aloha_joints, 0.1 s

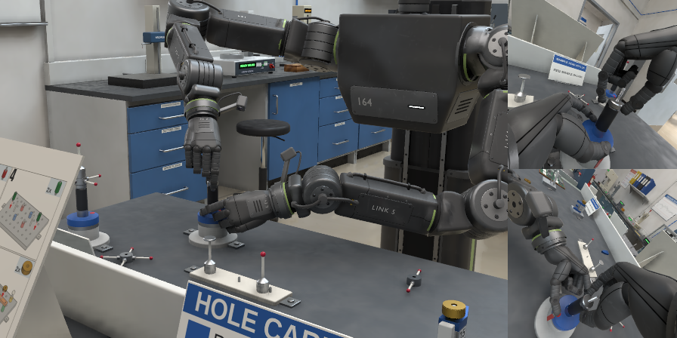R joints 111 54 -124 114 83 -33 18, 502 -159 111, 0 0 -100, 71 70 0, 14, tips 10 20 105, 15 55 105, 6 38 60, -8 34 54, -18 34 48. L joints 30 11 -52 93 38 -31 65, 499 -152 55, -11 -91 -41, -99 13 -2, 23, tips 18 -16 105, 17 -64 105, 5 -38 53, -8 -36 48, -18 -35 43. Torso joints 692. Base. Camera 1348 604 416, -76 -60 -24, -62 78 1
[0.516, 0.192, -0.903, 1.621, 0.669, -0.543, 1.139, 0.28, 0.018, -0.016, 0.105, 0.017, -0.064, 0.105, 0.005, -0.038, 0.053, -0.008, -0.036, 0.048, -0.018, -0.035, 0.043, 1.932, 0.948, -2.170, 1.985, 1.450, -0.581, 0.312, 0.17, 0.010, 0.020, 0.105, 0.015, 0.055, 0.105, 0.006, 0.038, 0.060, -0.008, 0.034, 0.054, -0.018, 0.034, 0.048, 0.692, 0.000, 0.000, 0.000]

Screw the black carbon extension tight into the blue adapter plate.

[0.518, 0.186, -0.912, 1.598, 0.674, -0.552, 1.137, 0.09, 0.013, -0.023, 0.103, 0.013, -0.057, 0.104, 0.005, -0.038, 0.054, -0.008, -0.036, 0.048, -0.018, -0.035, 0.043, 1.931, 0.947, -2.169, 1.979, 1.460, -0.580, 0.303, 0.07, -0.002, 0.027, 0.105, 0.026, 0.049, 0.105, 0.006, 0.038, 0.060, -0.008, 0.034, 0.054, -0.018, 0.034, 0.048, 0.691, 0.000, 0.000, 0.000]
